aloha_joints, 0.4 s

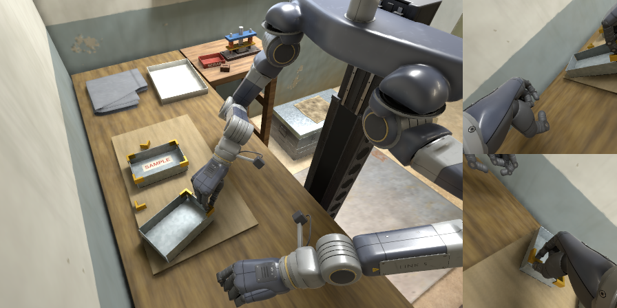R joints 24 30 -74 109 2 -77 39, 458 21 85, 17 8 -98, 92 33 19, 0, tips 16 37 125, 17 55 126, 7 45 63, -10 43 56, -22 42 51. L joints 81 88 -112 108 68 -14 15, 504 268 129, 31 -15 -94, -85 40 -34, 14, tips 18 -26 106, 17 -68 108, 6 -44 74, -10 -40 66, -21 -39 59. Torso joints 568. Base. Camera 609 437 761, -33 -60 -72, -88 48 0
[1.413, 1.529, -1.947, 1.878, 1.183, -0.236, 0.255, 0.15, 0.018, -0.026, 0.106, 0.017, -0.068, 0.108, 0.006, -0.044, 0.074, -0.010, -0.040, 0.066, -0.021, -0.039, 0.059, 0.422, 0.527, -1.290, 1.905, 0.032, -1.338, 0.686, 0.00, 0.016, 0.037, 0.125, 0.017, 0.055, 0.126, 0.007, 0.045, 0.063, -0.010, 0.043, 0.056, -0.022, 0.042, 0.051, 0.568, 0.000, 0.000, 0.000]

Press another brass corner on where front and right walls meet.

[1.413, 1.529, -1.947, 1.877, 1.184, -0.236, 0.255, 0.15, 0.017, -0.027, 0.106, 0.018, -0.067, 0.108, 0.006, -0.044, 0.074, -0.010, -0.040, 0.066, -0.021, -0.039, 0.060, 0.431, 0.523, -1.293, 1.908, 0.032, -1.336, 0.680, 0.01, 0.020, 0.052, 0.119, 0.018, 0.042, 0.121, 0.007, 0.045, 0.063, -0.010, 0.042, 0.056, -0.021, 0.041, 0.051, 0.568, 0.000, 0.000, 0.000]
